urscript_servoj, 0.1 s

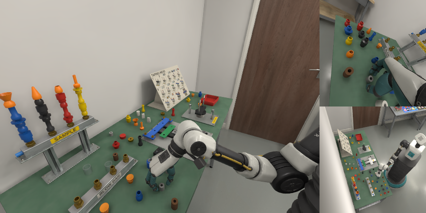R joints 22 1 97 12 -83 -18, 542 -198 21, 0 0 -100, 94 34 0, 32, tips 15 23 124, 24 70 125, 6 70 125, -10 40 66, -21 39 60. Torso joints 378. Base. Camera 529 145 510, 4 -89 -44, -100 -4 -1
servoj([0.3791, 0.0102, 1.6923, 0.2150, -1.4403, -0.3152])
rq_move(170)
set_thumb([0.015, 0.023, 0.124])
set_index([0.024, 0.070, 0.125])
set_middle([0.006, 0.070, 0.125])
set_ring([-0.010, 0.040, 0.066])
set_little([-0.021, 0.039, 0.060])
set_torso([0.378])
set_base([0.000, 0.000, 0.0000])

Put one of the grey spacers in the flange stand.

servoj([0.3725, 0.0082, 1.6771, 0.2132, -1.4171, -0.3204])
set_middle([0.007, 0.071, 0.125])
set_ring([-0.010, 0.041, 0.066])
set_base([0.000, 0.000, 0.0001])
